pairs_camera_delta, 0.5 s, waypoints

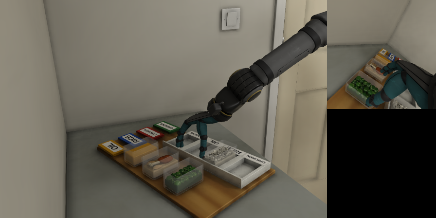R 70 103 762, -21 97 12, -64 -23 73, 70, tips 12 -2 105, 17 80 105, 3 81 105. Base. Camera 467, -5 -94 -34

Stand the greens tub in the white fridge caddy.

position x=-19 y=+14 z=-13 rotation rx=-0.6 ry=-0.1 rz=+0.3 grip=-1 thumb thumb_x=+0 thumb_y=+0 thumb_z=+0 index index_x=+0 index_y=+0 index_z=+0 middle middle_x=+0 middle_y=+0 middle_z=+0
